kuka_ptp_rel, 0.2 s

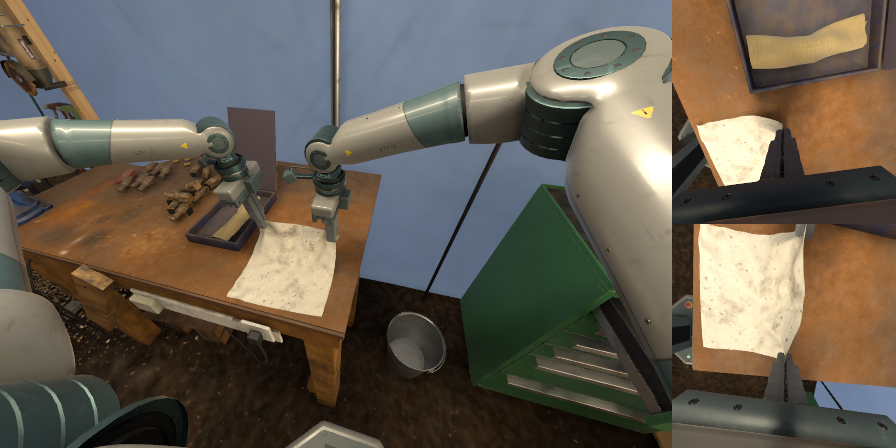R joints 112 -6 -114 87 -70 66 -5, 563 149 142, 10 0 -100, 100 0 10, 2. L joints 111 63 -114 112 -81 72 -45, 563 357 142, 10 -14 -99, 100 0 10, 2. Torso joints 712. Base. Head 15 42. Camera 137 25 591, 71 19 -67, 26 -97 0

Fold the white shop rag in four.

R: PTP_REL {A1 -1.62, A2 -0.42, A3 -0.03, A4 -4.82, A5 0.22, A6 1.24, A7 -3.87}
R: GRIP(0.0)
L: PTP_REL {A1 -1.52, A2 -2.50, A3 0.72, A4 -4.59, A5 0.82, A6 -0.36, A7 -2.19}
L: GRIP(0.0)
